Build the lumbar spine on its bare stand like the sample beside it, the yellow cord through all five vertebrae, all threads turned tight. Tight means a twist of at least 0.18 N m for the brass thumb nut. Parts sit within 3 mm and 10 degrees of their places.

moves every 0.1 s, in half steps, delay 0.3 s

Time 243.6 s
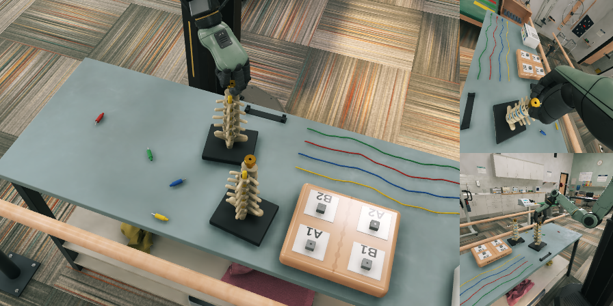C554 R498708458500600501550501413019t519537648i530574650m508575649r487550570e509682555

R501502498500570503500
R501502498502568501500
R498502499500568500500
R498502499500570500500
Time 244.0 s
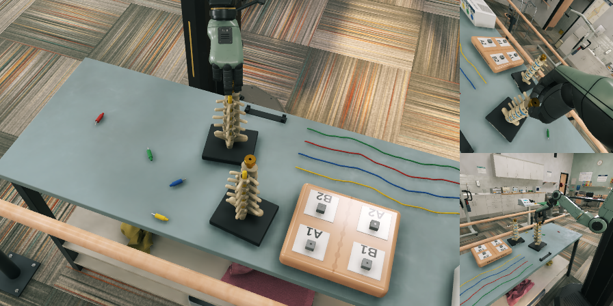C554 R498708458500600500495500400018t519537649i531574650m508575649r487551568e515684565

R498502499502572501500
R498502499502574501500
R498502499502578501500
R498502499502580501500
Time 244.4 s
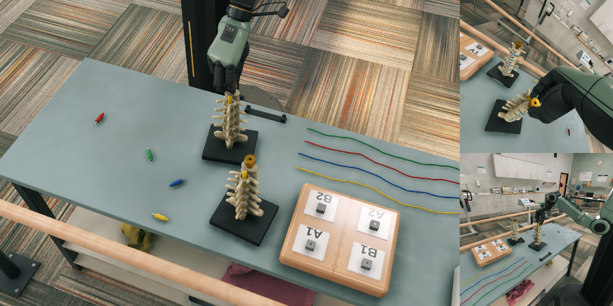C554 R498708458501600500446500416019t519537649i531574650m508575649r487551568e518685565

R498502499502584501500
R498500499502578501500
R498500499502548501500
hold
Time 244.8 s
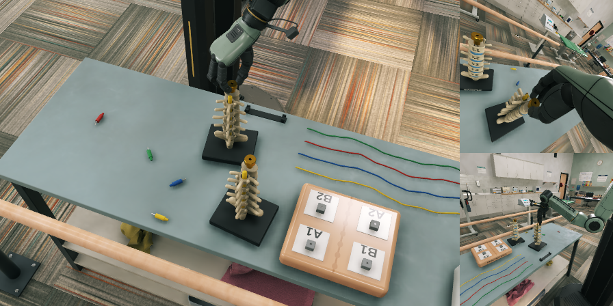C554 R498708458500600500408500460019t519537649i531574650m508575649r487551568e521682554

hold
R499500502501496498500t503510497r500501500
R497498500501486498500t501505498i500498499m500498499
R497496500501470498500t499500500i500499500m500500499r500499500
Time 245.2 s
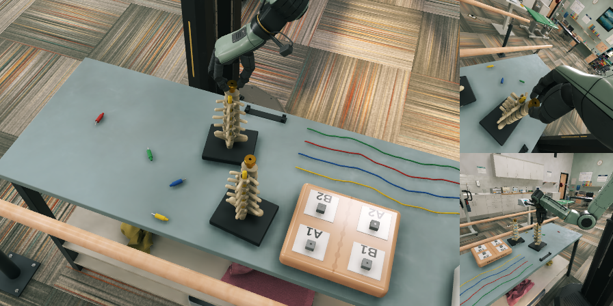C554 R498708458499600500400499497018t518537649i530574650m508575649r487551568e523679545

R499496502501446498500t499500500i500501500m500501500r500499500
R499498502501424498500t499500500
R499500502500418500500t499500500i500502500m500501501
R499500502498420499500t499500500i500502500m500502500
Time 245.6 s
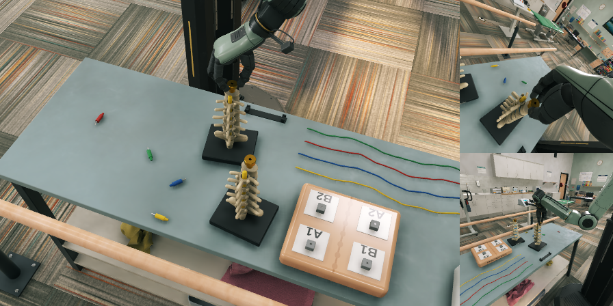C554 R498707458500600500401500486020t519535649i531574650m508575649r487551568e522680547

R500500500498424499500t500496500i500506500m500505500r500500501
R500500500498426499500r500499506
R500500500498428499500t501497499r500499508
R502500501498430499500t501499500
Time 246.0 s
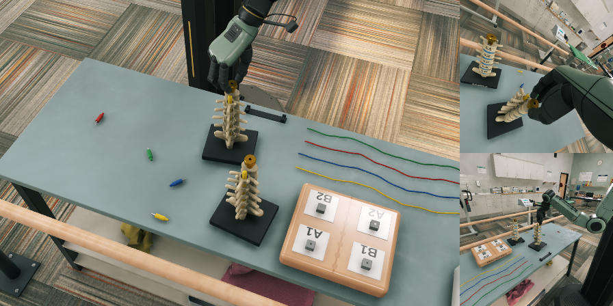C554 R498707458500600501425501434024t518534649i531576650m508577650r487551568e519684560

R502500501500432500500t501500500r500499506
R499500502500432500500r500499504
R498502499500430497500r500499503
R498500499500428497500r500500502
